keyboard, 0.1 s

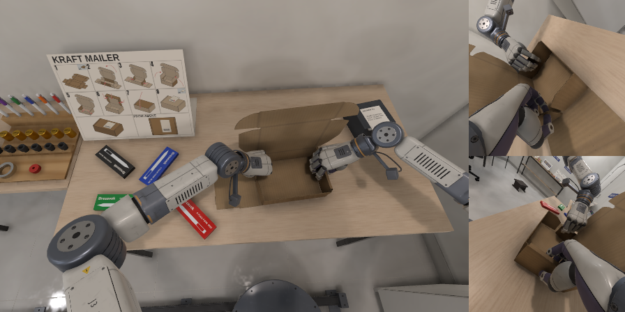R 276 695 298, -13 99 -2, -98 -13 -15, 3, tips 18 39 123, 28 56 125, 4 56 124, -13 58 120, -26 58 109. L 64 696 302, -2 97 25, -99 0 -12, 0, tips 17 -36 106, 20 -49 107, 6 -45 63, -10 -43 56, -22 -42 51. Base. Camera 728, -1 88 47, 100 2 0

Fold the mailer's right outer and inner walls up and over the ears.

R> w1 l1 x3 ring 1 -1 0
